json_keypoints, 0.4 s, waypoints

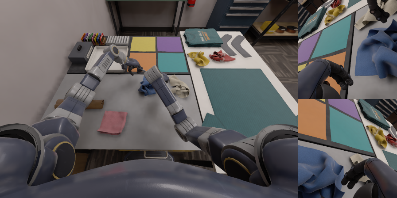R 542 -68 831, 0 0 -100, 84 -54 0, 27, tips 15 26 124, 24 67 126, 6 68 125, -10 40 66, -21 39 59. L 659 105 822, 0 0 -100, -47 88 0, 28, tips 15 -25 124, 24 -69 125, 6 -68 125, -10 -40 66, -22 -40 59. Base. Head 0 60. Camera 101 1 1400, 50 0 -87, 0 -100 0
{"right": {"points": [542.3, -67.7, 951.1, 522.1, -55.0, 831.2, 561.4, -80.2, 831.0], "thumb": [15.0, 26.2, 124.5], "index": [23.8, 67.5, 125.6], "middle": [6.3, 68.1, 125.1], "ring": [-9.8, 40.1, 65.8], "little": [-21.0, 38.8, 59.5]}, "left": {"points": [658.5, 104.9, 942.4, 647.4, 126.0, 822.3, 670.2, 83.4, 822.4], "thumb": [14.9, -25.2, 124.0], "index": [24.2, -68.7, 124.9], "middle": [6.3, -68.4, 125.1], "ring": [-9.8, -40.0, 66.0], "little": [-21.6, -39.5, 59.2]}, "base": [0.0, 0.0, 0.000], "head": [0.002, 1.048]}

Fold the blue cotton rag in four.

{"right": {"points": [542.0, -67.9, 922.2, 522.8, -55.1, 802.2, 561.9, -80.6, 802.3], "thumb": [15.1, 26.0, 124.5], "index": [23.8, 66.7, 125.6], "ring": [-9.8, 40.0, 65.8], "little": [-20.7, 38.8, 59.5]}, "left": {"points": [658.6, 104.9, 942.1, 647.5, 126.1, 822.0, 670.3, 83.3, 822.2], "thumb": [15.1, -25.1, 124.0], "index": [24.2, -68.8, 124.8], "middle": [6.2, -68.0, 125.1], "ring": [-9.9, -40.1, 65.6], "little": [-20.9, -39.5, 58.5]}, "head": [0.004, 1.047]}
